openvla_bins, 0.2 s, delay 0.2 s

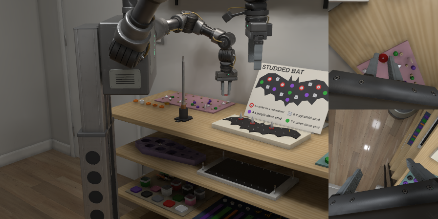R 270 -143 1229, 2 96 29, 6 -29 95, 110. L 336 -90 2239, 2 95 30, -99 6 -11, 23. Base. Camera 679, -2 -96 -29

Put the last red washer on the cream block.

128 128 128 128 128 128 255 141 138 97 129 133 130 43 128 128 128
